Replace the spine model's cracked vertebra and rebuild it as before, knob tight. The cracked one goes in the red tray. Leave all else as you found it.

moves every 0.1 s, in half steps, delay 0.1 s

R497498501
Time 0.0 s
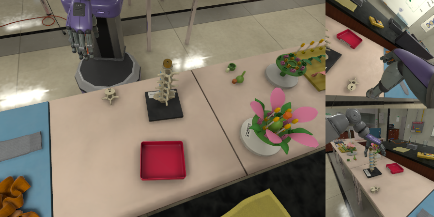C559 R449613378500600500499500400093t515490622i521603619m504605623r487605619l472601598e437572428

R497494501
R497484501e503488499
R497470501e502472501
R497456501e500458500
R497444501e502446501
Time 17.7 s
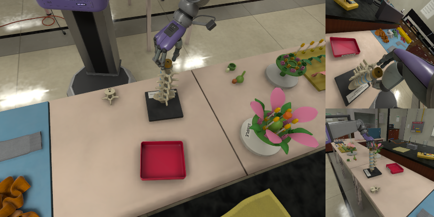C559 R514622372501600499417501444044t515518622i523577623m506577623r492532578l482532570e512574406

hold
hold
R499498502
hold
hold
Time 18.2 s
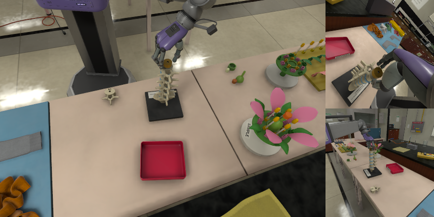C559 R514622372500600500413500451044t515518622i523577623m506577623r492532578l482532570e515574403

R499498502
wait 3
Rt500502500i500498500m500498500
Rt500505500i500494500m500495500
Rt500509500i500491500m500492500
Rt500511500i500489500m500490500
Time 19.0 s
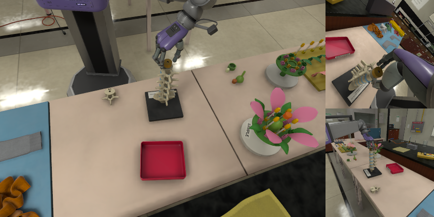C559 R514622372500600500413500451040t515520622i523575623m506575623r492532578l482532570e516574403

Rt500511500i500494500
Rt500499500i500494500m500495500
Rt501505498m500497499
Rt502515494i499490498m500493497r500499496l501500497
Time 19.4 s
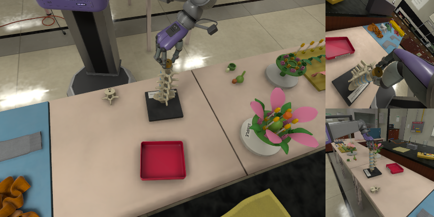C559 R514622372500600500413500451026t515526623i524567623m506568624r492532578l482532570e516574403

Rt503526490i498487497m499489495l501499496
Rt503526490i498486496m499488495r500499496l502499496
R498498504500498500500t502526490i498485496m499487495r500499496l502499496
R498500504500484500500r500499496l502500496
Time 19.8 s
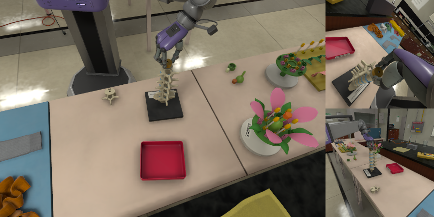C559 R514622372500600500413500451024t515527622i524565623m506566623r492531575l483531567e516574403

R498504504500466500500r500499496l501499496
R499504502501432498500r500499496l501499496
R499504502501402498500r500499496l500499496
R499504502500382500500
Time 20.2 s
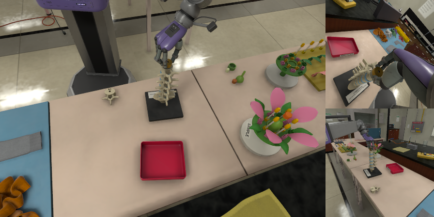C559 R514622372500600500424500435023t516528622i524566623m505566623r492530571l484530562e512574407

R499504502498378499500t500525490i498484496r500499496
R499504502498376499500
R498504504499376497500r500500496l500501499
R499504502501376498500
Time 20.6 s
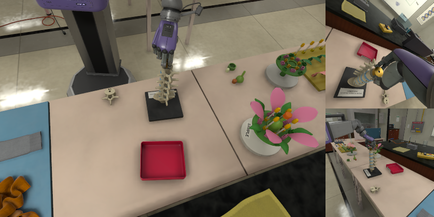C559 R514622372499600500491500400023t516528622i524565623m505566623r492528568l483530558e493574415

R497504501501376498500
R497504501501376498500r500500497l500501500
R497504501499378497500
R497504501499378497500
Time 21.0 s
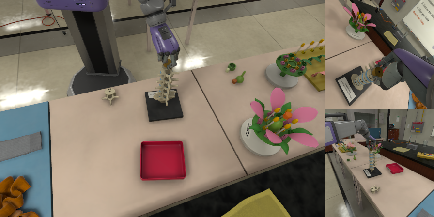C559 R514622372499600500564501423023t514528621i524565623m505566623r492529565l483531557e476574408

R497504501501376498500
R498504499501376498500
R500504500501384498500
R498504499501420498500
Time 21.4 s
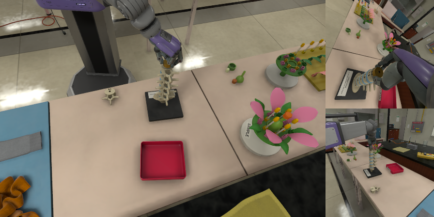C559 R514622372499600499600501492023t514527622i524564623m505566622r492529564l483531557e471574390

R500504500503462499500
Ri497488497m500489496
hold
hold
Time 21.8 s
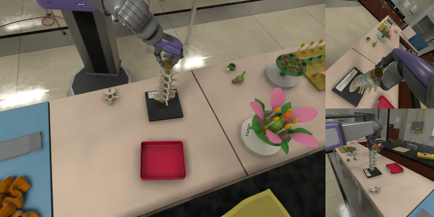C559 R514622372500600500596500527023t514526622i524563623m506565622r492529564l483531557e473574381

R498502499500506500500t501514496i499493498m500494498r500500499
R498500499500512500500t501500500i501500500m500499500r500500501
R498498499500518500500t500499500m500501500r499500500
R498498499500526500500i500501500r500500499
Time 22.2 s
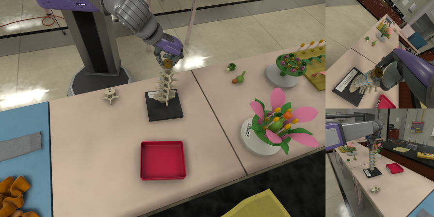C559 R515622372500600500597500523026t514524622i524564623m506566623r492529565l483531557e473574382

R496500500500548500500t501500500i500501500m500501500r500500499
R497500501500572500500i500501500m500501500
R497498501500598500500t501496500i500505500m500505500r500500501
R497498501498614499500t500493500i499512500m500509500r500500503l499501504
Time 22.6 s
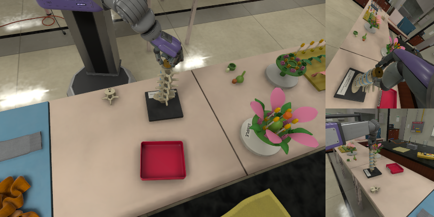C559 R515623372499600501599501488029t514524622i524566623m506568623r492529565l483531557e471574389

R497496501498626499500t500494500i499513499m500509500r499502509l500500506
R498496504498628499500t500497500i500507500m500505500l500500510
R499496502498628499500t501500500r499502508l500501507
R498496499497628501500i500499500r500501503
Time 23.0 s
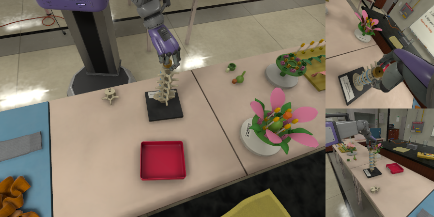C559 R514623372500600502561501420045t514518622i524578623m506577623r491530573l482531564e474574407

R498496499497628501500i500499500r500501503l500501502
R498496499497628501500l500500502
R497498501499630502500r500500502l500500504
R497498501501628503500
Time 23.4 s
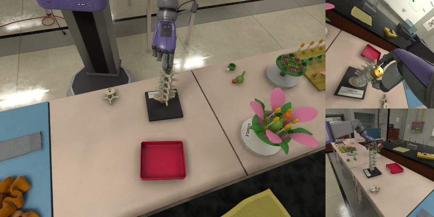C559 R514622372502600500483500402044t515518622i524577623m506577623r491531577l482532568e491574415

R498498499501630503500l500500502
R500498500501622503500
R499498502501582503500
R499498502503540503500
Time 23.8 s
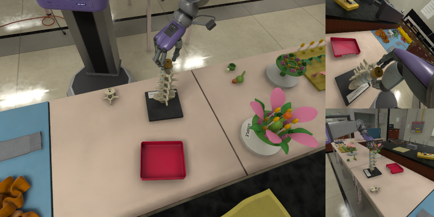C559 R514622372501600499417501444044t515518622i524577623m506577623r491531578l482532570e511574407

hold
R497498501
hold
hold
Rt500501500i500498500m501498500
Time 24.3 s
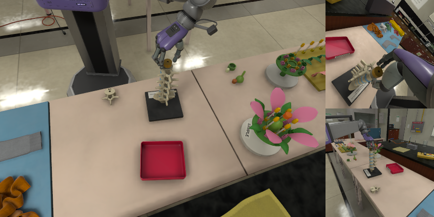C559 R514622372500600500412500452044t515518622i524577623m506577623r491531578l482532570e516574403

Rt500505500i500494500m501495500
Rt500508500i500491500m500492500
Rt500511500i500489500m500490500
Rt500511500i500494500m500495500
Rt500499500i500494500m500495500
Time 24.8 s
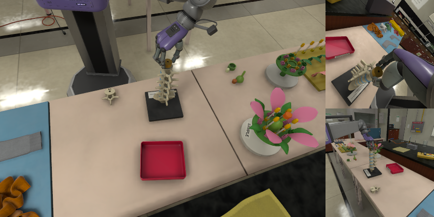C559 R514622372500600500413500452029t515525622i524568623m506569623r491531578l482532570e516574403

Rt500502499m500498499
Rt501509497i499492499m500495498r500499497l501500498
R499498502t502517495i498490498m499493497r500499496l501499496
Rt502518494m499493497r500499496l502499496
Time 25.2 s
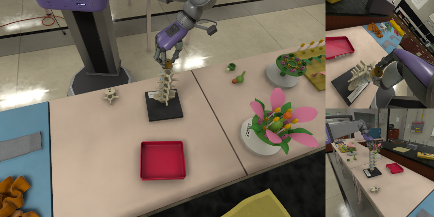C559 R514622372500600500412500452026t515526622i524566623m506566623r491531578l482532570e515574403

R499498502500492500500t502518494i498489497m500492497r500499496l502499496
R499498502500454500500t502517495i499488498r500499496l502500496
R497498501500410500500r500499496l501499496
R499496502499380497500r500499496l501499496
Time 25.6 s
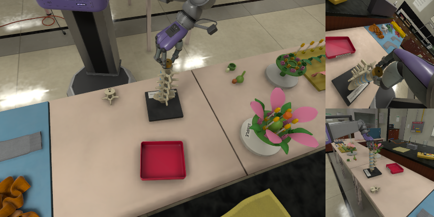C559 R514622372500600500417500444024t515528622i524567623m506566622r492530573l484531564e514574405

R499498502499372497500r500499496l500499496
R499498502498370499500
R499498502498370499500r500499496
R499498502499372497500t503517495r500499496l500501499
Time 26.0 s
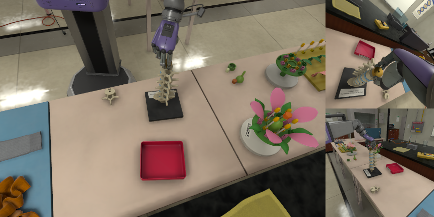C559 R514622372500600501482501402024t514527622i525566623m507566622r492528569l484530559e495574414

R499498502499372497500
R498498504499372497500
R498498504499372497500t504517495r500501497l500500499
R498498504501372498500
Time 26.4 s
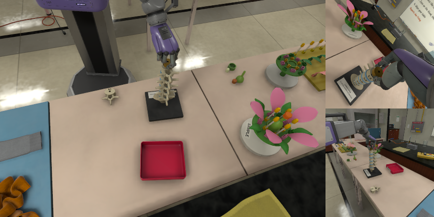C559 R514622372499600500560501420024t514527622i525565623m507566622r492528566l483531558e476574409

R499498502501372498500
R499498502503370499500
R498498504503376499500
R498498504502418496500t505518494m499493498r500501498
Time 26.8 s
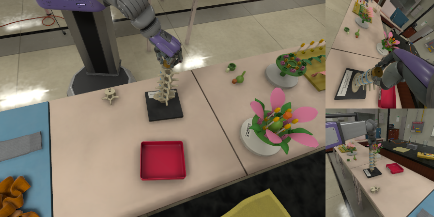C559 R514622372499600499600501490024t514527622i525565623m507565622r492528565l483531556e471574391

R498498504501462498500
hold
hold
hold
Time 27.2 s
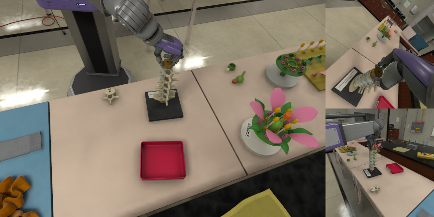C559 R515622372500600499596500527024t515526622i524564623m506564622r492529564l483531556e473574381

R497498503501506498500t502509498i499495499m500497499
R497498503500512500500t500499500i500499500m501500500r500500501
R497498503500520500500i500501500m500501500r500500501
R497498503500528500500i500501500r500500499
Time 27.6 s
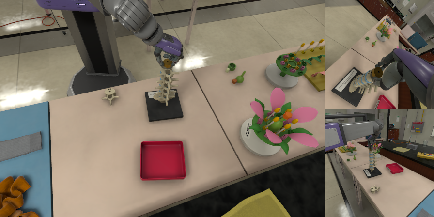C559 R515622372500600500597500524026t514524622i524565623m506565623r492529564l483531556e472574381

R497498501500548500500t501500500i500501500m500501500r500500499
R497498501500572500500t502499500i500502500m500501500
R497498501500598500500t502496500i500505500m500505500r500500501
R497498503498618499500t501493500i500510500m500510500r499499505l500500505
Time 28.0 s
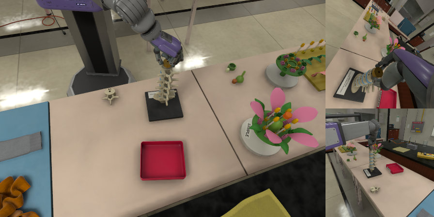C559 R515622372500600501599500490029t515523622i525567623m506567623r493529564l483531556e471574388

R497496501498628499500i499510499m500512499r499501510l500499507
R497494501498630499500t500497500m500506500l500501509
R498494499498628499500t500500499i499502500m500501500l500501505
R498494499496628500500r500501503l500501504
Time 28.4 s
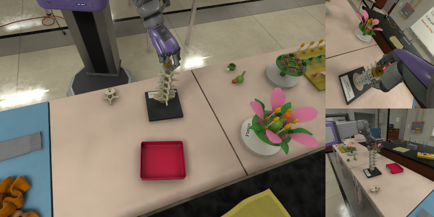C559 R514623372499600502561502421046t515517622i524577623m506578623r492530574l483530564e474574406

R500494500496630500500t500501500r500501503
R500494500496630500500l500501502
R499496497497632501500r500501502l500501505
R497496497497632501500
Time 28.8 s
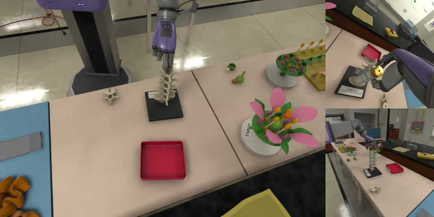C559 R514622372501600501484501401044t515518622i523577623m506577623r492531577l483531567e491574415

R499496497499630502500l500501502
R498496499499622502500l500501501
R498496499499584502500
R498496499499540502500
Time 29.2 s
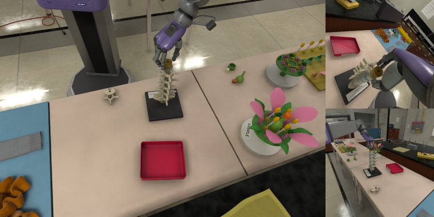C559 R514622372501600500415501447044t515518622i523577623m506577623r492531578l482532570e514574404

R497496501499510502500l500500501
hold
hold
Rt500504500i500492500m500497500
Rt500507500i500489500m500493500
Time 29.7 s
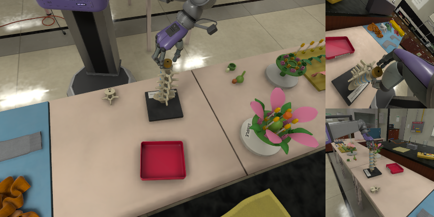C559 R514622372500600500413500451044t515518622i523577623m506577623r492531578l482532570e515574403

Rt500510500m500490500
Rt500511500i500492499m500489500
Rt500501499i500494499m500501500
Rt501503498i499492499m500502499r500499497l501500498
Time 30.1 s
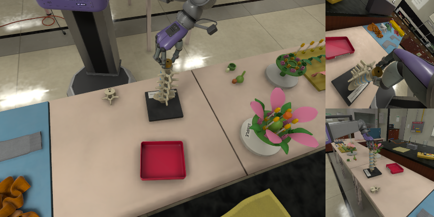C559 R514622372500600500413500451027t515526622i524568624m506568623r492531578l482532570e515574403

Rt501507496i499491498m500500498r500499496l501499496
Rt501508497l502499496
R499498502500476500500t501509498i499491498m500497499r500499496l502499496
R499496502500432500500t501506499i499492499m500499500r500499496l501499496
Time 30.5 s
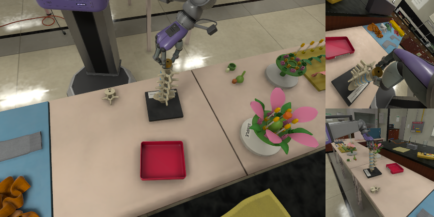C559 R514622372500600500413500451026t515527621i524567623m506569622r492531575l483531567e515574403

R499496502500394500500t501504499r500499496l501499496
R499496502498376499500t501505499r500499496l501499496
R497496501499370497500t501507498i498490498m500498499r500499496l501500497
R498496504499370497500t501508498r500499496l500500497
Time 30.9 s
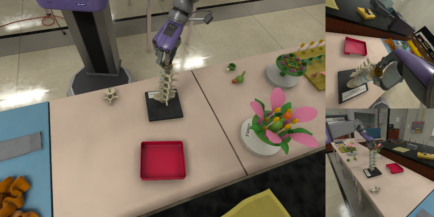C559 R514622372499600500461500408026t515526621i524567623m506568622r492529571l484530561e498574414

R498496504499370497500t501511497i499488498m500496499r500499496
R498496504499372497500r500499496l500500498
R497496501499372497500t502509498r500500496l500501499
R497494501499372497500i498489498m500495499l500501499
